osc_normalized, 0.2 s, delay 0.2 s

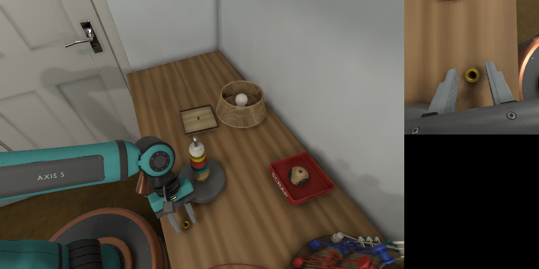R 448 22 839, 18 -43 -88, -92 -40 0, 38. Camera 518 -183 1441, 2 65 -76, 99 -12 -7

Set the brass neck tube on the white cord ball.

[0.001, 0.000, -0.005, 0.000, 0.000, 0.000, 0.32]
